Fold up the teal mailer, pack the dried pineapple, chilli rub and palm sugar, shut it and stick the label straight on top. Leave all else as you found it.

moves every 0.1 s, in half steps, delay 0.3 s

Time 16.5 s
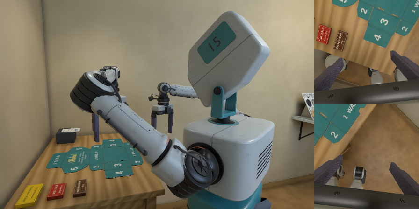C509 R510586501500600500567500575128e584530513 L454570439500600500567500575128e462514365

hold
R500496500 L500496500
R500486500e500486500 L500486500e500486500
R500472500e500470500 L500472500e500470500
R500460500e500460500 L500460500e500460500
R500452500e500456500 L500452500e502458501
R500448500e499456497 L500448500e502456501
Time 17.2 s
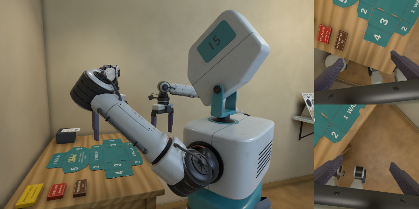C509 R510583501500600500567500575128e584526513 L454566439500600500567500575128e462511366

R500454500e500458500 L500454500e502458501
R500460500e500460500 L500460500e500460500
R500464500e500460500 L500464500e498462499
R500462500e500460500 L500462500e498460499
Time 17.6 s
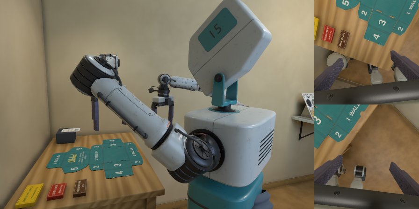C509 R510572501500600500567500575128e584517513 L454556439500600500567500575128e462502366

R500458500e500458500 L500458500e500458500
R500460500e500460500 L500460500e500458500
R500460500e500460500 L500460500e500460500
R500460500e500460500 L500460500e500460500
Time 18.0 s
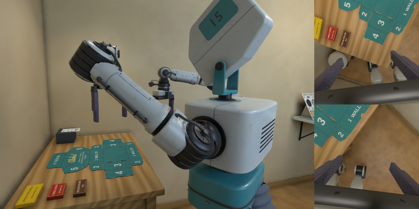C509 R510564501500600500567500575128e584508513 L454547439500600500567500575128e462493366

R500460500e500460500 L500460500e500460500
R500466500e499462502 L500466500e498460499
R500476500e501466503 L500476500e497464497
R500488500 L498488499
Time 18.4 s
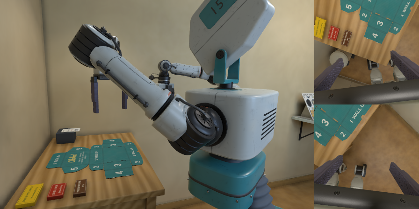C509 R510555501500600500567500575128e584499513 L454538439500600500567500575128e462484366

hold
L500500500
hold
hold
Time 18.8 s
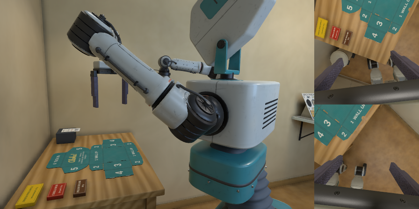C509 R510552501500600500567500575128e584495513 L454535439500600500567500575128e462479365

hold
B495500494
B486500482
R504498499 B474501467
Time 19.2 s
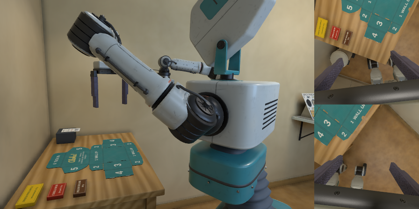C509 R510552501500600500567500575128e584495513 L454535439500600500567500575128e462479365

L506496500 B463502453
R504498499 B455502442
B449503434
R502498501 B445503430
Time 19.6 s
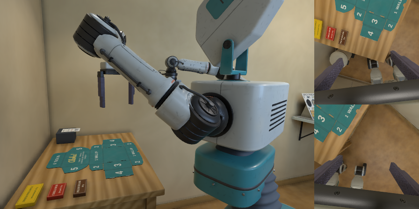C509 R528552500500600500573500568128e602495505 L466535443500600500573500568128e467479369

R503498499 L500500500 B444504428
B447504431
B452503437
B458502446
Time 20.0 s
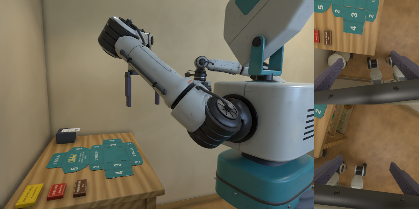C509 R567552489500600500586500552128e641495479 L495535447500600500586500552128e481479374

B467502457
R496500501 L498500499 B478501470
B490500485
L495502502 B502500492
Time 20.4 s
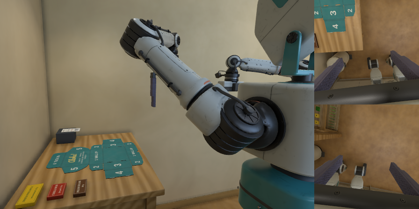C509 R597551475499600500593500536128e668495452 L519535445500600500593500536128e492479376

R497502503 B515500485
R499502502 B528499469
L502502505 B539498453
R504504506 B549497442
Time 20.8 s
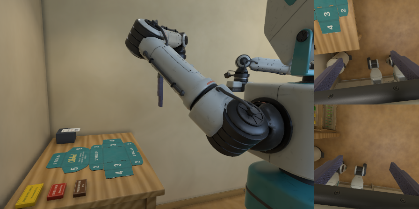C509 R602551474500600500595500532128e672495449 L522534448500600500595500532128e493479380

R503502503 B555497434
L501500503 B559496429
B560496428
B558496431
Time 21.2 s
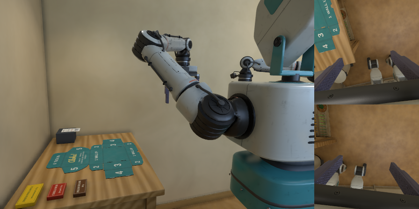C509 R618552492500600500599500516128e683495455 L535535480500600500599500516128e495479417

B553497437
B545497446
B535498458
R499498497 B523499472
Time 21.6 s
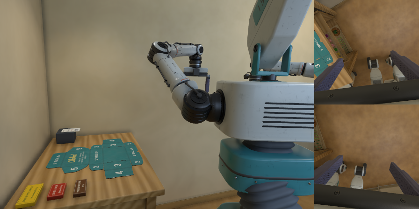C509 R642552511500600500600500495128e697495461 L558535516500600500600500495128e506479463

L497498497 B511500487
R494498498 L493498495 B507500503
B516501518
R499500502 B531501532
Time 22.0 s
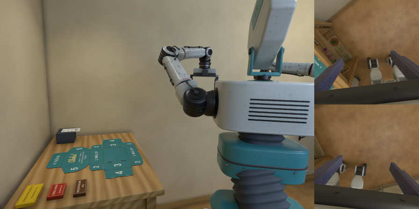C509 R654552517500600500599500486128e704495462 L571535530500600499599500486128e514479482

R499504508 B545502544
B554502552
L497502501 B559503557
B560503559
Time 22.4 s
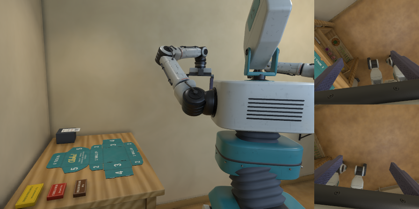C509 R645551533500600500600500495128e700495483 L561535538500600500600500495128e508479486

B557503556
B550503550
B540502540
B527501528
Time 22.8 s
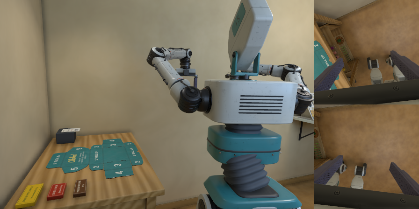C509 R623552566500600500599500512128e686495526 L539535556500600500599500512128e496479495

B513500513
R504498495 L505496498 B503500506
B501500509
B505500519
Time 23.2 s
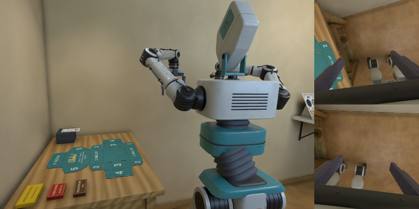C509 R609552581500600499598500521128e675495547 L527535563500600500598500521128e490479499

R497500503 L495502502 B509500529
L495504502 B511500538
B513500546
R498500499 B515501553
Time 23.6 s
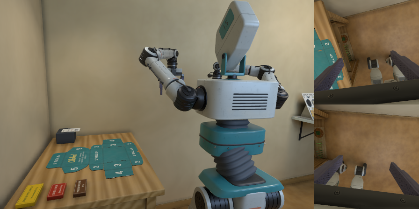C509 R602552582500600500597500526128e670495552 L521535561500600500597500526128e488479495

L498500499 B517501560
B519501566
B520501571
B521502575
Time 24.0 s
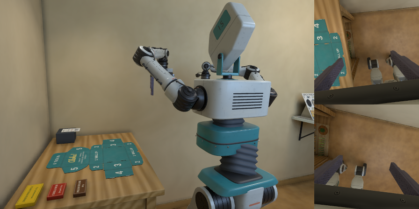C509 R580552588500600500591500541128e652495569 L504535554500600500591500541128e480479484

B522502578
B523502580
R498500499 B523501581
B522501581
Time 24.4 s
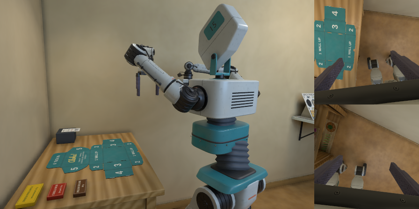C509 R548552590500600500580500560128e622495588 L481535540500600500580500560128e474479466

B522502580
B521502577
B520501573
B519501569
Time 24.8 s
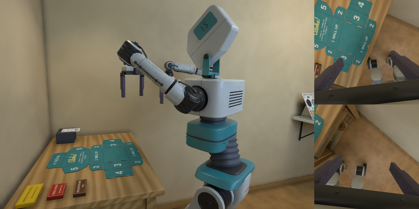C509 R513552584500600500563500578128e585495600 L460535519500600500563500578128e472480446

B518501564
B516501557
R502500501 B514501550
B512501542
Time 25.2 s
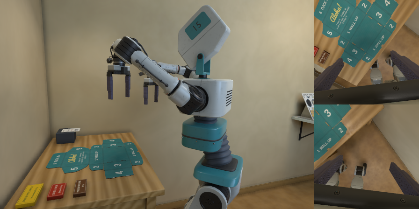C509 R485552572500600500545500589128e552495602 L447535497500600500545500589128e474479428

B510500534
B507500525
L501500503 B504500516
R504498501
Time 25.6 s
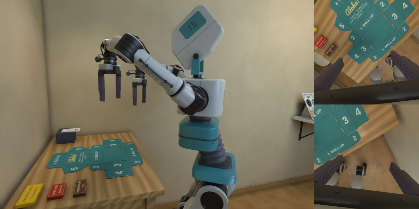C509 R469552561500600500533500595128e532495601 L441535482500600500533500595128e477480417

L501498503 B501500502
R501500503 B501500502
B501500503
B501500505
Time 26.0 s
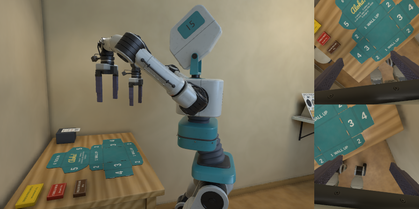C509 R466551559500600500530500595128e527495600 L440535479500600500530500595128e478479415

B502500507
B502500508
B503500509
B503500511
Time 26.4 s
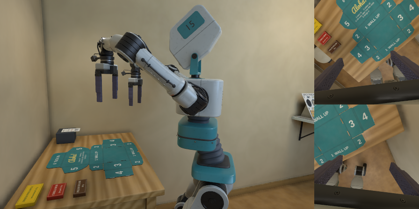C509 R464551558500600500528500596128e525495600 L440535478500600500528500596128e478479414

B503500512
B504500513
B504500514
B504500515
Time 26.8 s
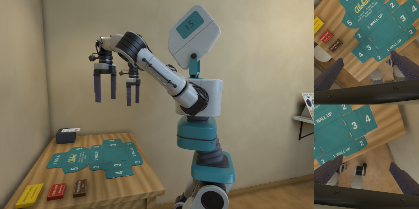C509 R461552555500600500525500597128e520495599 L439535474500600500525500597128e479479412

B504500515
B505500516
B505500517
B505500517
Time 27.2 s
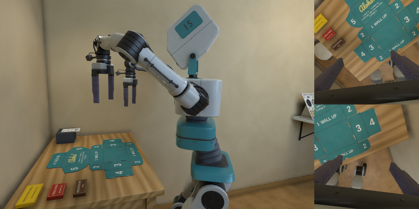C509 R456552551500600500521500598128e514495597 L438535469500600500521500598128e481479408

B505500517
B505500518
B505500518
B505500518
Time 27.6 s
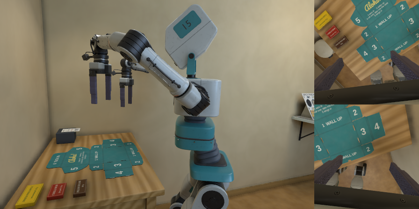C509 R450552545500600500516500599128e506495595 L437535463500600500516500599128e483479405

B504500517
B504500517
B505500516
B505500515
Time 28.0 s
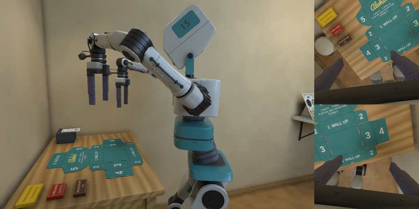C509 R445552540500600500510500599128e498495592 L436535456500600500511500599128e485479401

B504500515
B504500514
B504500513
B503500512
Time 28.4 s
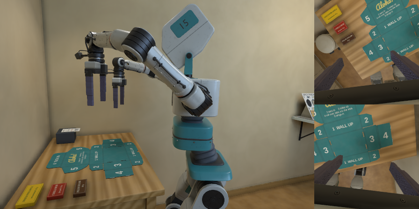C509 R441552534500600500506500600128e491495589 L436535451500600500506500600128e488479398

B503500511
B502500509
B502500507
B502500506
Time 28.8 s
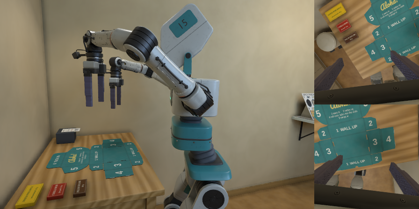C509 R438552530500600500502500600128e486495587 L436535446500600500502500600128e489479395

B502500505
B501500504
hold
hold
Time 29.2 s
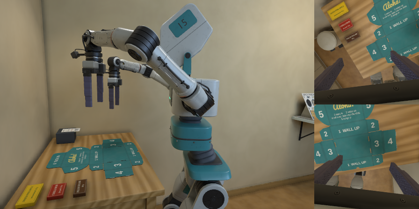C509 R436552528500600500500500600128e483495585 L436535444500600500500500600128e490479394

hold
hold
hold
hold
hold
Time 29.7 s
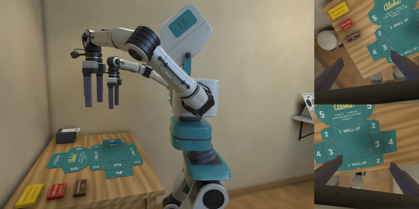C509 R436552527500600500500500600128e483495585 L436535443500600500500500600128e491479394

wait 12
R479536505498496499460 L495546513502494501460
R459570513496492499460 L490592526504488501460
R450586516496492499460 L486614531504486499460e475532497
R450584516496492501460 L489610530504486499500e476530502
R452584514496490501460 L491608531506486502460e475532506
R450584514496490501460 L489608530506486502460e474536507
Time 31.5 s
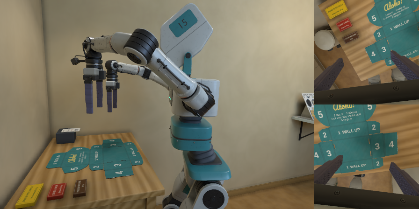C509 R430561529501600498496502600109e480502585 L434548447500600501494499600120e487484393

R450584514496492501500 L489608530506486502460e471540511
R452582514496492501500 L489608530506488502466e469542514
R452582514496490501500 L490608533506488502500e469542521
R450582514496490501500 L489608530506486502500e468548524
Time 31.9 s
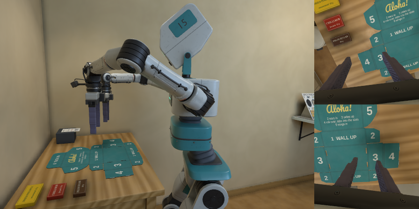C509 R420580532502600495489505599040e475512583 L432572454499600505483495598063e481492395

R450584514496492501500 L489608530506486502500e469552527
R455578513496492501500 L490600528504488501500e473550528
R472546507 L494562517504492501500e483532517
R489514502 L498520506
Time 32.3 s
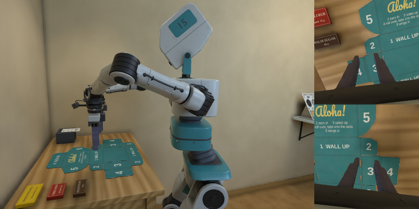C509 R409598535503600492482509598040e471523577 L430595460498600508474492596040e474502400

L500498500
L500498500500500500500
R500500500
hold
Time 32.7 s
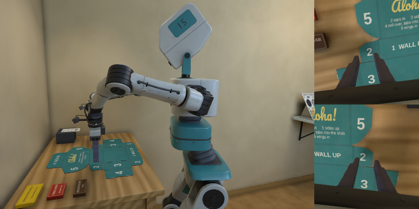C509 R404606537504599490479510597040e469527573 L429606463497599510469489595040e472507403

R500502500 L502504501
R500526500 L500528500
R499554497500498500500 L498552499
R499558497 L498556499e489548500
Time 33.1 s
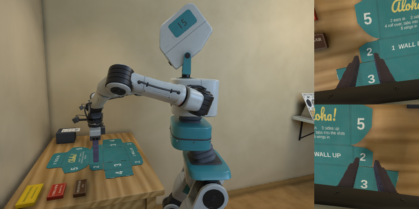C509 R404606537503599490479510597040e469527574 L429606463497599510469490595040e472507403

R498544499 L500546500
R499530502 L501530498
R500522500 L500520500
hold
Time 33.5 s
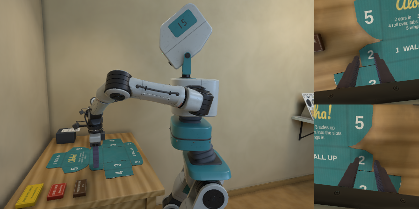C509 R404616536504599490479510597040e469533571 L429616464497599510469490595040e470515403

R500512500 L500510500
hold
hold
R503508491 L497506509
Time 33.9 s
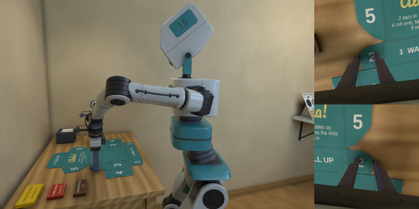C509 R404619536503600491479510597040e469533571 L429619463497599510469490595040e469516404

R504502482 L495500519
R505492481494500498500 L494492521504500501500
R505482485492500497500 L496480511508498503500
R506468483491498497500 L495466513511500504500
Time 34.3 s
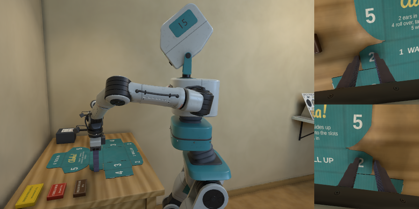C509 R404619536502600492479509597040e469533571 L428619464497600509469491595040e469516405

R506468483489498496500 L495464513511500504500
R499490497491500497500 L502488501
R495514513 L505512485
R495528515 L506528483
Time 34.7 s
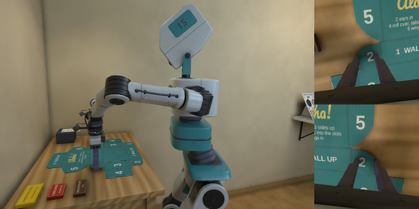C509 R404614535504599489478512597041e469531572 L428615465496599512469488594041e470514402

R497528508502500501500 L502528490498500499500
R501516496 L499518504
R503504491 L496504511
R505500485 L496498518e494498517
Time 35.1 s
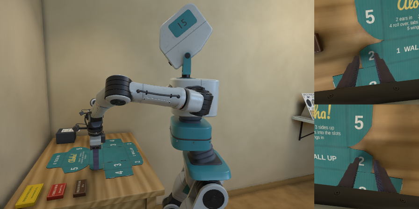C509 R404617537505599486479515597040e469534571 L429617463495599514469485594040e471516400

R506494483 L496492518e497490514
R505478485494500498500 L495476515506500502500
R505464481490500498500 L494462517511500504500
R507460475486500497500 L492458521513500505500
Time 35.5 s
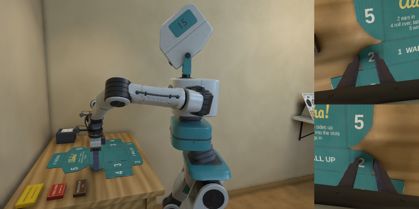C509 R404618536504599488479513597041e469534571 L428619464496599512469487594041e470516403

R508464471485498495500 L493462525515500505500
R510470467485496495500 L491466531515500505500
R511474464484494496500 L490470535515500505500
R512478468486494497500 L488478534511500504500
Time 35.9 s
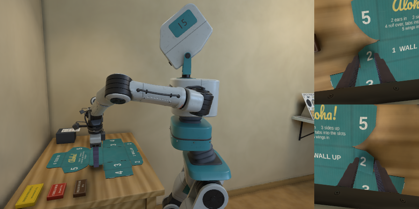C509 R405611534505598483479518596041e470531573 L428611466494598517469482593041e471513399

R512484466490492498500 L487484536509500503500
R514492461491490501500 L487494540508500501500
R516500455493490502500e499496497 L486500544506500500500e490504528
R516508457 L486508544504500501500
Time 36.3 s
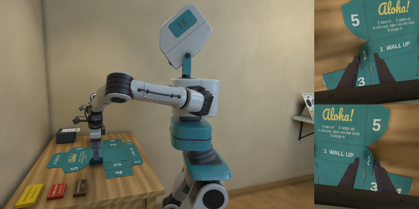C509 R407606527509596474475527593040e470530574 L425606473491596526470473591040e471513399

R513514460 L485514541
R511526464 L487524536
R511534470 L490532528
R508536479 L492536521
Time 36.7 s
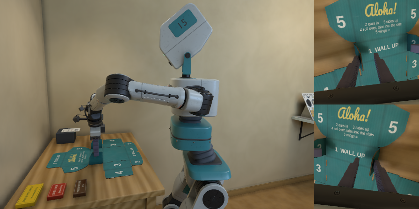C509 R410606518509595471470530590040e469530573 L423606482491595529470470590040e469515407

R505534487 L495534513
R502526494 L498528506
R501520498 L499520502
R500512500 L500512500
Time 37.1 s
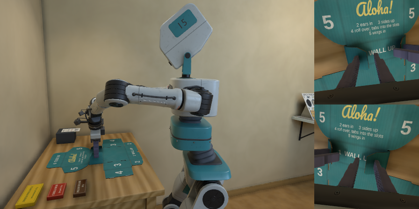C509 R413614512510595471470531590040e469534570 L420614488491595529470469590040e467521412

hold
hold
R499504502 L501502498
R497488508 L503488492
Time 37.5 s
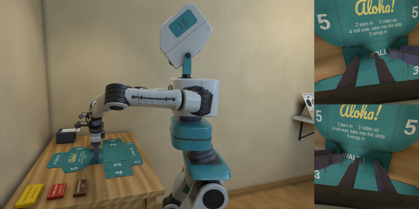C509 R413615511509595471470530590039e469535569 L420616489490595529470469590039e467522413

R494470517 L505470485
R490456526506500502500 L507456475492500497500e507464486
R490454533515500505500 L510452467485500495500e506454500
R489452536521502508500 L513452464479500492500
R494452538523502506500 L521454465477500492500
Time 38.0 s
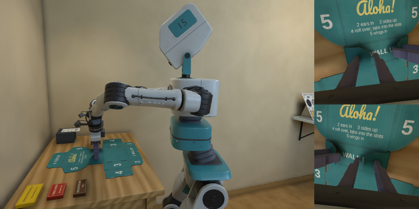C509 R412611514509595472470530591040e469532571 L421612486491595528470470591040e467518410

R527464544518500504500 L549464482483500494500
R562480550509498503500 L582480498489500496500
R581492557506498502500e544474589 L598492506e514458490
R584502556e549482582 L600502505496500499500e514460492
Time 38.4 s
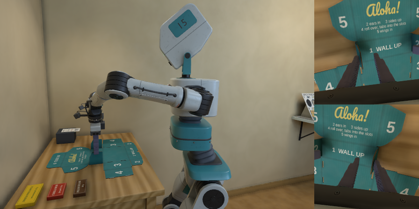C509 R411601522504599486470515594040e470523575 L425601479495599514469485594040e469508411

R582514555 L598514500e511472493
R579522559501500498500 L596522499e508482496
R579526559 L596524499e506484500
R579526559 L596526499
